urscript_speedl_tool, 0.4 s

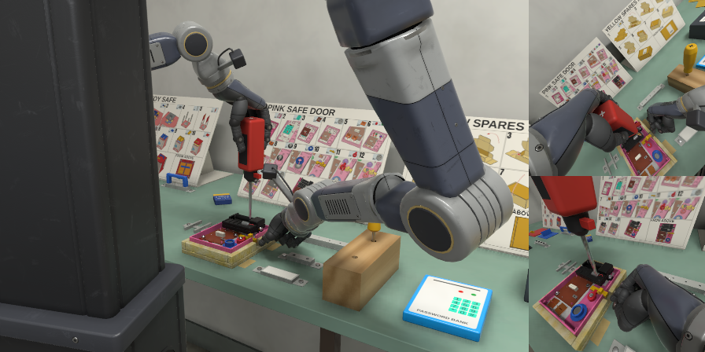R -4 400 921, -62 74 26, 39 0 92, 0, tips 21 44 81, 17 47 124, 6 44 75, -10 40 66, -22 39 60. L -28 193 948, 4 100 -6, -77 0 -64, 36, tips 15 -21 124, 22 -72 126, 4 -72 125, -12 -61 120, -28 -84 110. Base. Camera 428, 0 27 96, 100 1 0

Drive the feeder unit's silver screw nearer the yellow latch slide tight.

speedl(in_tool([0.000, 0.000, 0.000, 0.00, 0.00, 0.00]), a=5) # right
rq_move(255) # right
set_thumb([0.000, 0.000, 0.000]) # right
set_index([0.000, 0.000, 0.000]) # right
set_middle([0.000, 0.000, 0.000]) # right
set_ring([0.000, 0.000, 0.000]) # right
set_little([0.000, 0.000, 0.000]) # right
speedl(in_tool([-0.004, -0.049, 0.006, -0.05, 0.00, 0.68]), a=5) # left
rq_move(200) # left
set_thumb([0.000, 0.000, 0.000]) # left
set_index([0.000, 0.000, 0.000]) # left
set_middle([0.000, 0.000, 0.000]) # left
set_ring([0.000, 0.000, 0.000]) # left
set_little([0.000, 0.000, 0.000]) # left
set_base([0.000, 0.000, 0.000])
